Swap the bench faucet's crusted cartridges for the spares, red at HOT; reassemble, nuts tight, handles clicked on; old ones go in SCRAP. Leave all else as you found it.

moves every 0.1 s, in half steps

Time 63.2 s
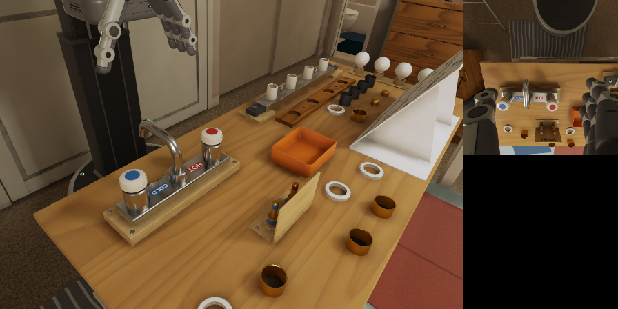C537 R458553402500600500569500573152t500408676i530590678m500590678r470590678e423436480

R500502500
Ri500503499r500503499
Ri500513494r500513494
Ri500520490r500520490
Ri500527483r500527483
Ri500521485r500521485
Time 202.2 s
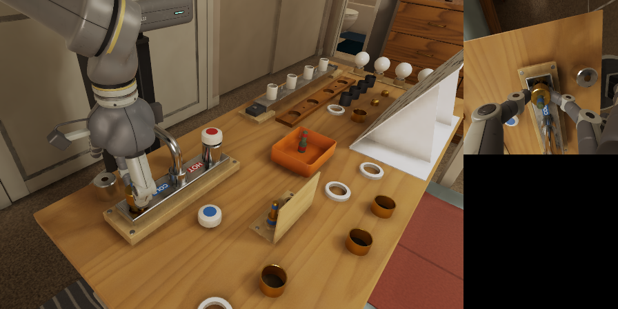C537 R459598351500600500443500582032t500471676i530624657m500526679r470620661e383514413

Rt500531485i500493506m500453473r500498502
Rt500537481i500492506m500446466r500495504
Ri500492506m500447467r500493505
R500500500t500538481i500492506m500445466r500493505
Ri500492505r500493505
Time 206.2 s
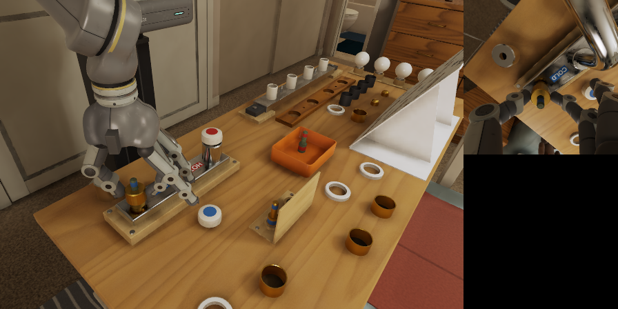C537 R459598351500600500600500505035t500469675i530596676m500528678r470603674e391494414

R500502500501582502500i500503498m500503500r500503498
R500502500500594500500e498500501
R500502500499596498500t500499500i500515492m500502500r500514491
R498502501500596500500t500498500i500520488m500502500r500515489e496502502
R498502501500596500500t500498501i500519488r500514490
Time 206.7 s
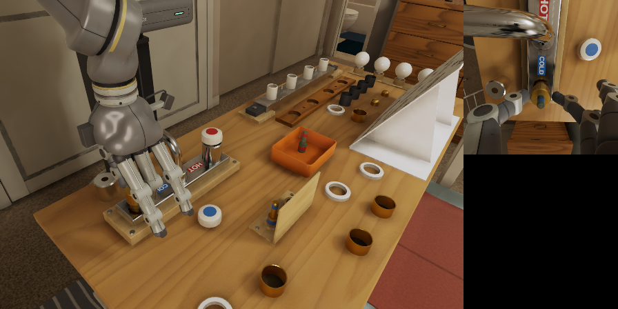C537 R459598351500600500568500427041t500467675i530609669m500531678r470612667e390495414

R500502500500596500500i500513490r500511491e496500502
R500502500500594500500i500508493r500507494
R500502500500594500500e496506500
R500502500500596500500i500503497r500505496
R500502500499596498500
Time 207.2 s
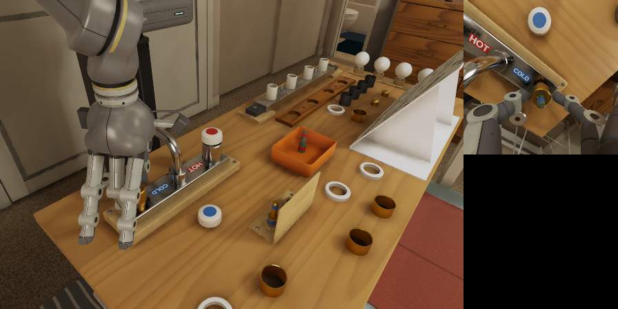C537 R459598351500600500481500402043t500465676i530623658m500532678r470621660e390496414

R501502502499594498500i500501499e496500502
R501502502500596500500r500501499
R500502500500596500500e497504499
R502500499500594500500
R500502500500594500500e496502502
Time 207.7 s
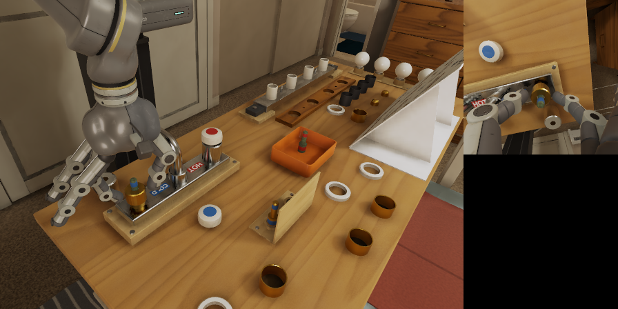C537 R459598351500600500410500456043t500465676i530624657m500532678r470625657e389496414

R500502500500596500500
R501502502500596500500e496506500
R500502500500594500500t500504500m500498501
R500504500500594500500t500505500m500496501e496502502
R500502500498596501500t500505500m500496500
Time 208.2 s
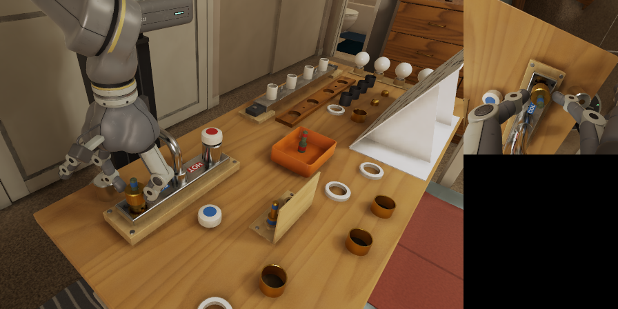C537 R459598351500600500411500546039t500468676i530624657m500531678r470625657e389498414

R501502502500574500500t500505500m500494500e495502503
R500500500500532500500t500504499i500500501m500493498r500499501
R499502498500506500500t500514495i500497503m500478492r500496504
R500502500t500525490i500493506m500463483r500493506
Rt500528488i500493506m500460480r500492507
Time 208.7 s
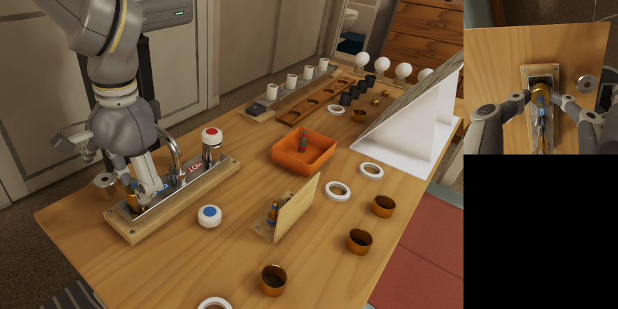C537 R459598351500600500431500573030t500472675i530621660m500525677r470621660e388499414

R500500500500478500500t500527489i500492506m500460481r500491507
R500500500500438500500i500492506m500462482r500493505e499494503
R500500500500412500500t500526490i500492506r500494504
R500500500500404500500i500492505m500462483r500495503e501494502
R500500500500404500500t500525490i500492505m500463483r500494504
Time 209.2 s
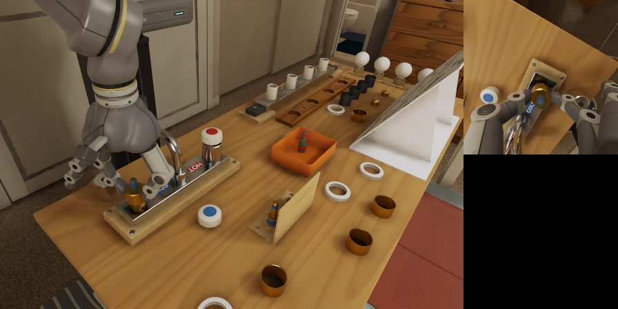C537 R459598351500600500402500521029t500473675i530610669m500525677r470609669e389498414

R500500500500404500500i500492505r500494504e499492503
R500500500500404500500t500524491i500492505m500464484r500495503
R500500500500404500500i500493503r500498501e499494503
R500500500500404500500
R500500500500404500500i500497501r500499500e497494504
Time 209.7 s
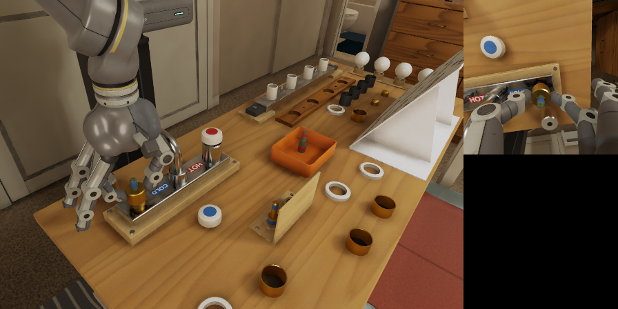C537 R459598351499600500425499434029t500472675i530598675m500525677r470603673e390496414

R500500500500406500500i500497501r500498501
R500500500502406499500e499494503
R500500500502404499500r500497501
R500500500500404500500e499494503
R501500502500404500500
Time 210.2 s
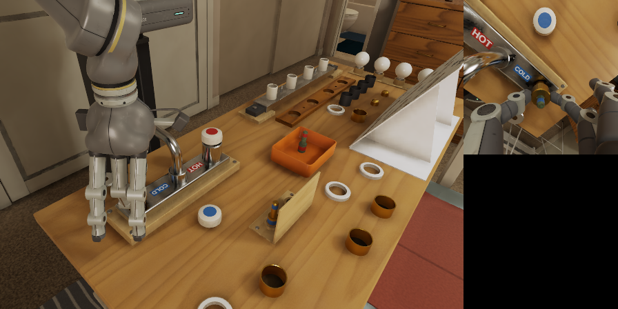C537 R459598351500600500508500400029t500472675i530595676m500525677r470599674e390495414

R501500502500404500500m500465484r500496502e500498500
R500502500500404500500
R500500500500404500500e501494502
R501500502501404502500
R501502502501404502500e504500498
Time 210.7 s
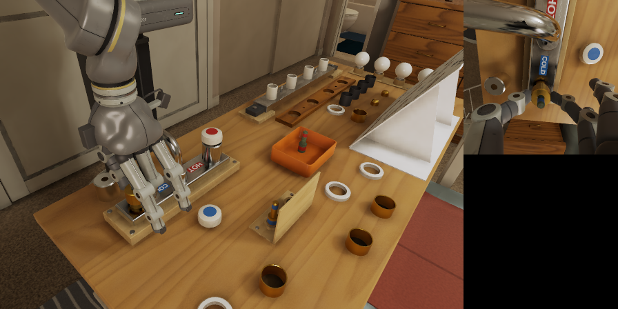C537 R459598351500600500585500448029t500473675i530595676m500526677r470595676e390494414

R501502502500406500500
R501500502500410500500t500519494m500471489
R501500502501442502500t500507498m500489497
Rt500499500m500501500
R500500500500498500500t500498500m500502500
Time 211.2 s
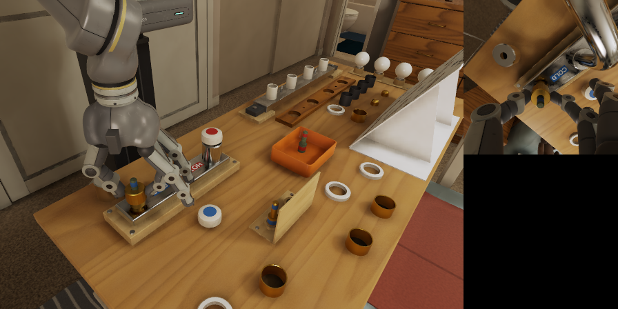C537 R459598351500600500600500508032t500471676i530595676m500526678r470595676e391494414

R500500500500506500500t500497500m500503500e496506500
R500502500500538500500t500497500m500503500e496506500
R500502500500576500500t500497500
R500502500500592500500i500502499m500502500r500502499e498500501
R501502502500596500500i500514493m500502500r500515491
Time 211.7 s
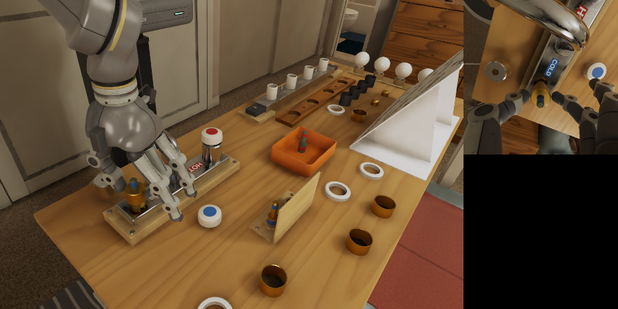C537 R459597351500600500592500460040t500467676i530595676m500530678r470595676e391495414

R498502501500596500500t500499500i500520489r500518489e498500501
R500502500500596500500t500499500i500517490r500519488
R500502500500596500500t500499500i500515489m500501500r500516489e496502502
R500502500500596500500i500511491
R498502501500596500500r500507495e495500503
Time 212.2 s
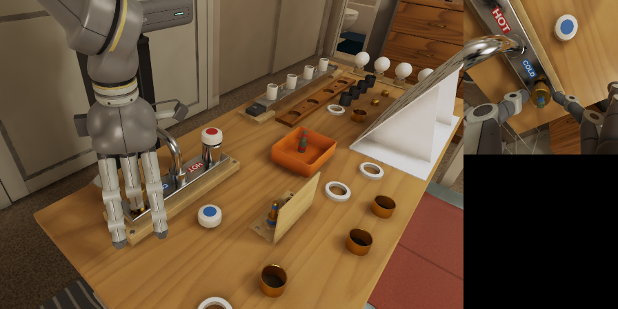C537 R459598351500600500522500402043t500466676i530620661m500532678r470621660e390495414

R500500500500594500500i500504496
R500502500500594500500e496500502
R500502500500596500500r500501499
R500502500500596500500i500501500e497506499
R502502499500594500500
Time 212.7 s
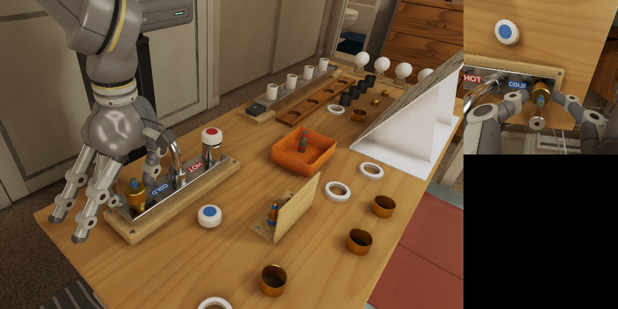C537 R459597351500600500435500424043t500466676i530625656m500532678r470623658e390496414

R501502502499594498500
R501502502498596501500r500502498e495502503
R500502500500596500500
R502504499500594500500
R500502500500594500500t500501500m500499500r500502498e499504498
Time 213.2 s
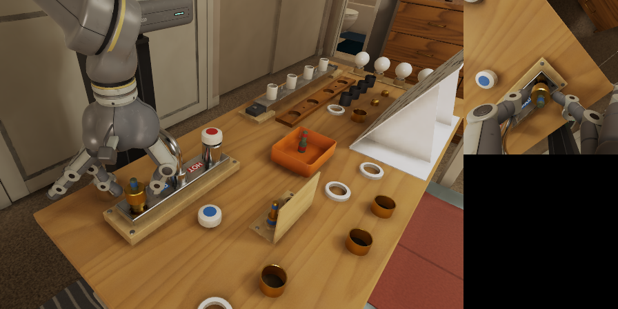C537 R459597351500600500400500507043t500466676i530625657m500532678r470623659e389497414

R500502500500596500500t500505500m500495500
R498502501500596500500e496506500
R500502500500580500500t500505500m500495500
R500502500500542500500t500505500m500495500
R500502500t500507498i500499501m500489497r500501499
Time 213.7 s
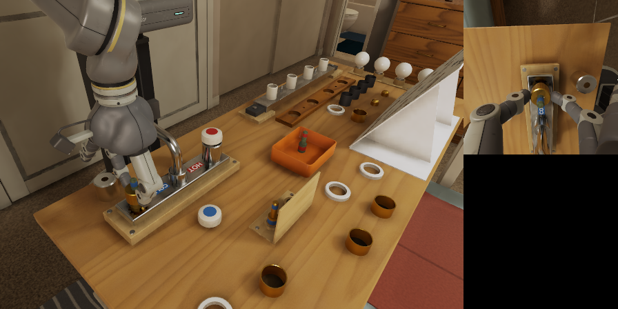C537 R459597351500600500431500573034t500470676i530625657m500528678r470622659e389498414

Rt500520492i500496503m500470487r500498501
Rt500531486i500492507m500455476r500495504
Rt500528488i500493506m500458479r500493506
R500500500498496501500t500528489i500492506r500494504
R500500500498466501500i500492506m500459480r500495503
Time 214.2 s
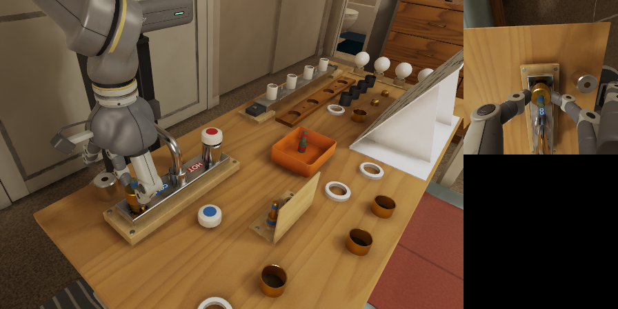C537 R459598351500600500431500572030t500472675i530617663m500526677r470614666e389498414

R500500500500428500500t500527489i500493505r500496503e499494503
R500500500500408500500i500492505m500460481r500493505
R500500500500404500500r500494504e499494503
R500500500500404500500i500495503r500499500
R500500500500404500500t500526490i500495503e501492502
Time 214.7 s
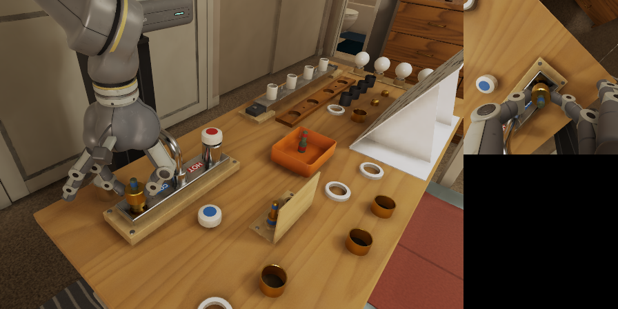C537 R459598351500600500400500497030t500472675i530605672m500526677r470605672e389497414

R500500500500404500500i500495503r500499500
R500500500500406500500m500461482r500495503e500498500
R500500500500404500500r500494504
R500500500502404499500
R500500500500404500500e499494503
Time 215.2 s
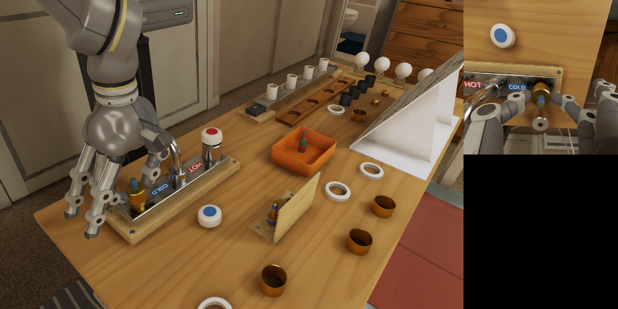C537 R459598351500600500443500418030t500472675i530601674m500526677r470601674e390495414

R500500500500404500500r500501499
R500500500500406500500e502498499
R500500500500406500500
R500500500500404500500r500498500e499494503
R500500500500404500500
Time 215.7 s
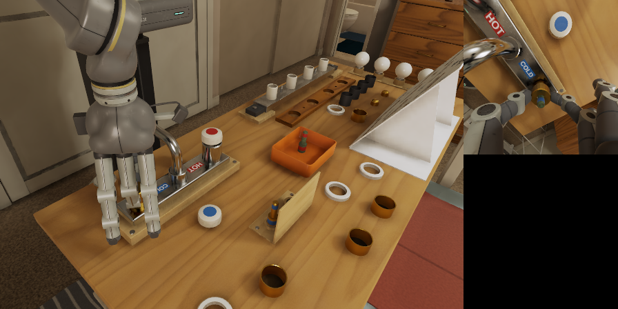C537 R459598351500600499532499405030t500472675i530601674m500526677r470601674e390495414

R500500500501404502500t500525490r500496502e503496501
R501502502501404502500r500495502
R501500502500404500500e500498500
R501500502500404500500
R500502500500404500500
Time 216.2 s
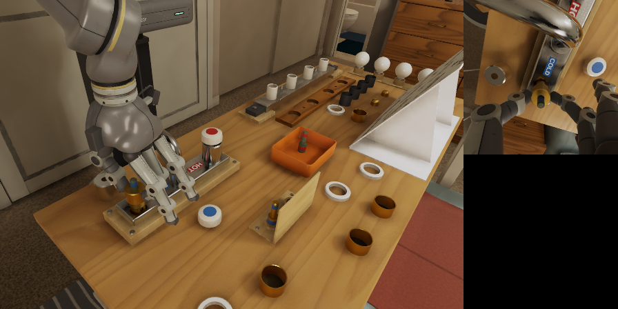C537 R459597351500600500595500470030t500472675i530601674m500526677r470594676e390494414

R501502502501418502500t500517494m500473490e502500499
R501500502501456502500t500504499m500493498
R500500500500488500500t500499500m500501500
Rt500498500m500502500
R500500500500514500500t500497500m500503500
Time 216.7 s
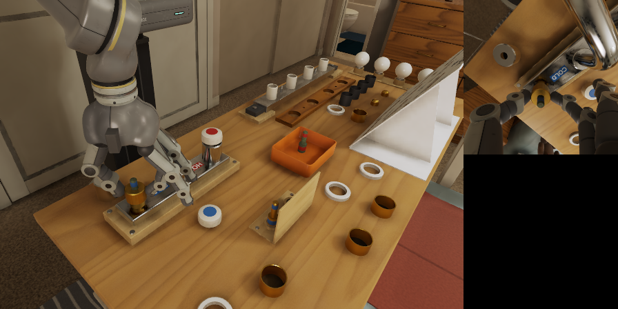C537 R459597351500600500600500508035t500470675i530601674m500528678r470594676e390495414

R500502500500550500500t500497500m500503500
R500502500500582500500
R501502502500594500500i500508495m500502500r500510495e498500501
R501502502500596500500t500498500i500514491r500520489
R498502501500596500500i500514491m500501500r500520488e496502502
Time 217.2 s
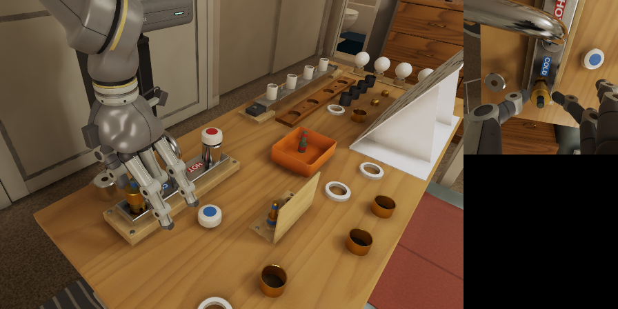C537 R459597351500600500580500440041t500467676i530607670m500531678r470604672e391494414

R500500500500596500500i500513490m500501500r500518488
R500502500500596500500i500510492r500512491e496502502
R500502500499596498500i500508493r500508494
R500504500499596498500i500505495e496504500
R500502500500594500500i500503497r500502498
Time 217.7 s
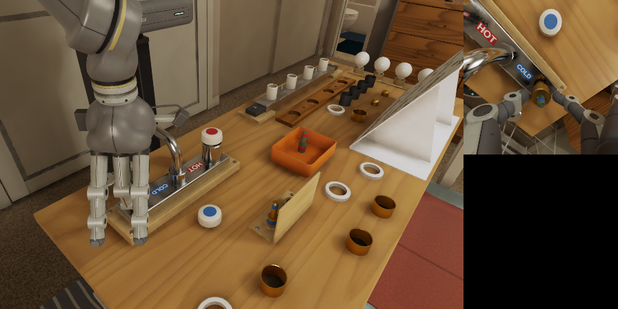C537 R459597351500600499498499400043t500466676i530623658m500532678r470624658e390495414

R500502500500594500500e498500501
R500500500500596500500r500501499
R501502502500596500500r500504497e496502502
R501502502499594498500
R500502500499594498500r500502498e497504499
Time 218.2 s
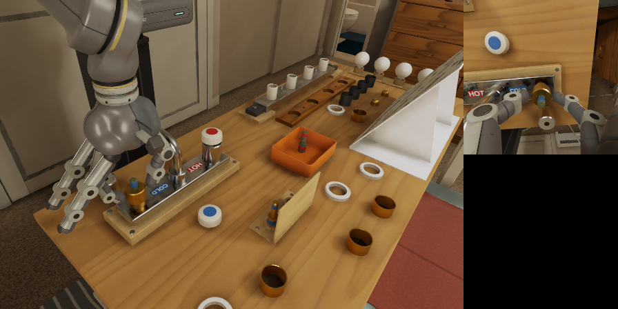C537 R459597351500600500419500442043t500466676i530625657m500532678r470624657e389496414

R500500500500596500500
R500502500500596500500t500504500m500496500e497506499
R500502500500594500500
R500504500500588500500t500504500m500496500
R502502499500554500500t500504500m500496500
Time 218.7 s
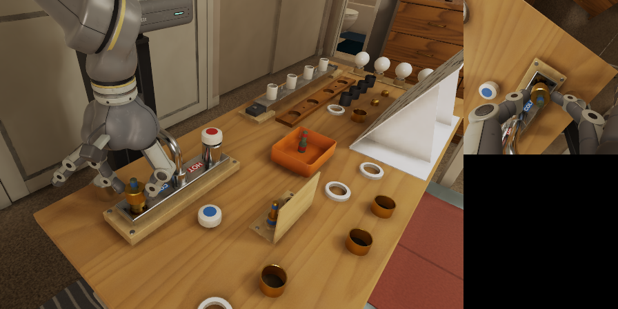C537 R459597351500600500402500520037t500469676i530625657m500529678r470625656e389497414

R501502502500518500500t500504500m500496500
Rt500500501m500499500
R500502500t500514495i500496503m500478492r500496504
R500502500500492500500t500528488i500494505m500459480r500493506
R500502500500458500500t500533485i500492506m500453474r500493506e498500501
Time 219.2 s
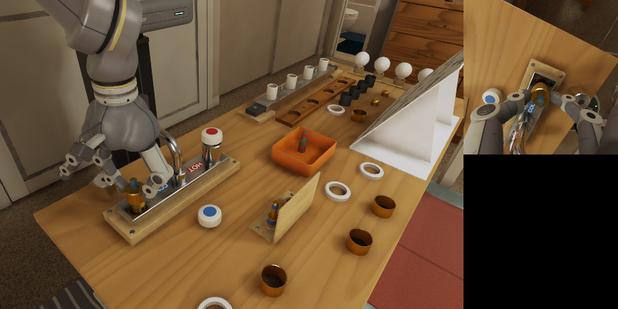C537 R459597351500600500406500534030t500472675i530621659m500526677r470622659e389497414

R500502500500420500500t500529487i500492506m500456477r500492506
R500500500500406500500t500529488i500492506m500457478r500492506e502498499
R500500500500404500500i500492505m500458479r500492506
R500500500500404500500t500528489i500492505r500492505
R500500500500404500500i500492505m500459480r500492505e499494503
